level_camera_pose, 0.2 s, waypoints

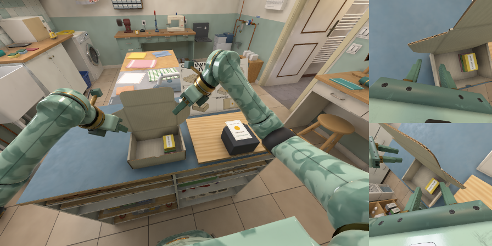R -19 303 373, -60 80 10, 45 23 86, 47. L -261 368 327, 8 88 47, 98 2 -19, 44. Base. Head -12 46. Camera 524, 0 72 70, 100 0 0
R495576343440580510545523586047 L435592332508588547598502481044 B500500500 E500500

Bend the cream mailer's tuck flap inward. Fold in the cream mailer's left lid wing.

R499568347428569502522520595047 L431582331521589541588501453044
